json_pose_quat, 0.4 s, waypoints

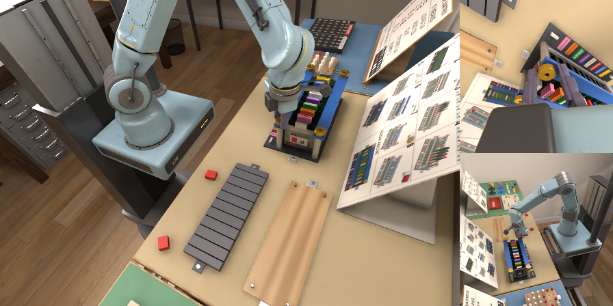R 486 75 112, 1 -2 -100, -68 73 -2, 31. Base. Camera 632 -383 567, -37 53 -76, 88 46 -11
{"arm": {"position": [0.486, 0.075, 0.112], "rotation": [0.002, -0.367, 0.930, -0.009], "gripper": 0.031}, "base": [0.000, 0.000, 0.000]}

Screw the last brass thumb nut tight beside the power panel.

{"arm": {"position": [0.492, 0.088, 0.112], "rotation": [-0.001, -0.754, 0.657, -0.006]}}
